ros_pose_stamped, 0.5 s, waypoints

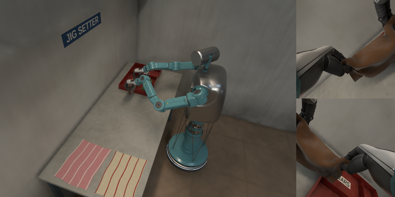R 684 -89 179, 26 1 -97, 97 1 26, 0, tips 18 43 123, 22 58 126, 4 52 124. L 683 96 178, 26 0 -96, -96 -1 -26, 0, tips 18 -44 122, 21 -59 126, 5 -54 124. Base. Camera 151 1385 1292, 19 -73 -66, -95 -31 6
right_pose: {position: {x: 0.6840, y: -0.0890, z: 0.1792}, orientation: {x: 0.698, y: 0.704, z: 0.094, w: 0.091}}
right_gripper: {position: 0.0000}
right_thumb: {thumb_x: 0.0177, thumb_y: 0.0428, thumb_z: 0.1233}
right_index: {index_x: 0.0223, index_y: 0.0584, index_z: 0.1264}
right_middle: {middle_x: 0.0043, middle_y: 0.0516, middle_z: 0.1237}
left_pose: {position: {x: 0.6832, y: 0.0959, z: 0.1784}, orientation: {x: -0.703, y: 0.699, z: -0.093, w: 0.095}}
left_gripper: {position: 0.0000}
left_thumb: {thumb_x: 0.0180, thumb_y: -0.0440, thumb_z: 0.1222}
left_index: {index_x: 0.0206, index_y: -0.0592, index_z: 0.1255}
left_middle: {middle_x: 0.0048, middle_y: -0.0536, middle_z: 0.1237}
base: {forward: 0.0000, left: 0.0000, turn_left: 0.000}

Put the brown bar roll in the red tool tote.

right_pose: {position: {x: 0.6836, y: -0.0890, z: 0.1811}, orientation: {x: 0.698, y: 0.704, z: 0.095, w: 0.092}}
right_thumb: {thumb_x: 0.0204, thumb_y: 0.0752, thumb_z: 0.1051}
right_index: {index_x: 0.0191, index_y: 0.0309, index_z: 0.1130}
right_middle: {middle_x: 0.0044, middle_y: 0.0428, middle_z: 0.1191}
left_pose: {position: {x: 0.6829, y: 0.0962, z: 0.1802}, orientation: {x: -0.703, y: 0.699, z: -0.094, w: 0.095}}
left_thumb: {thumb_x: 0.0197, thumb_y: -0.0729, thumb_z: 0.1060}
left_index: {index_x: 0.0198, index_y: -0.0349, index_z: 0.1139}
left_middle: {middle_x: 0.0050, middle_y: -0.0452, middle_z: 0.1194}
base: {forward: 0.0016, left: -0.0053, turn_left: 0.000}
